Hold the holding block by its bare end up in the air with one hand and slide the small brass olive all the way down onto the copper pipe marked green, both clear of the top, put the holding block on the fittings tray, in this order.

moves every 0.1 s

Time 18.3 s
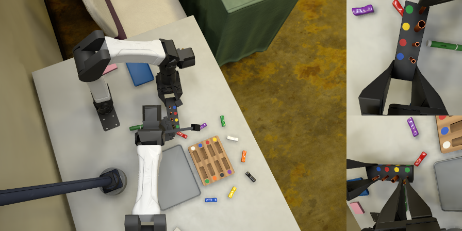C574 R501744307513594533531528409007 L497753329508596472401504484040

R498507502489498498500
R497507502490498498500
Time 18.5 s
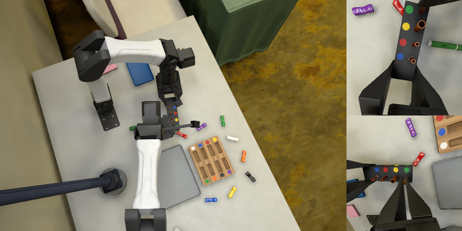C574 R501744307514595526532521407007 L497753329508596472401504484040

R497506501493499499500 L501489490
R497506501495499500500
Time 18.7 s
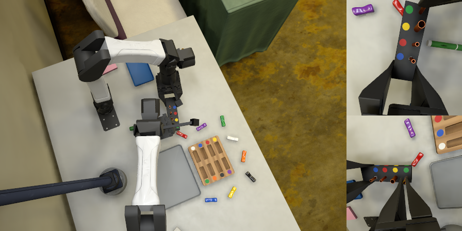C574 R501744307515596523532517407007 L497753329508596472401504484040

R497506501497499500500 L501489490494501497500
hold
